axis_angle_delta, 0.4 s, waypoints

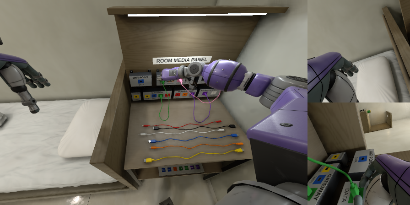R 593 -345 1009, 67 -17 -73, 38 91 14, 9, tips 17 30 107, 18 64 108, 6 43 74, -10 40 66. L 468 152 1187, 0 0 -100, -100 0 0, 96, tips 15 12 123, 21 -106 124, 4 -106 125, -13 -107 122. Base. Head -27 46. Camera 130 -36 1377, 62 -31 -72, -45 -89 0

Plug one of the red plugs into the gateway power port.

right position: -2.0 0.7 1.8; rotation: 0.69 0.23 -0.69 2.9; gripper: 1.1; thumb: 0.0 -0.2 0.0; index: 0.0 0.2 0.0; middle: 0.0 0.0 0.0; ring: 0.0 0.0 0.0
left position: 0.0 0.0 0.0
base: 0.0 0.0 0.0
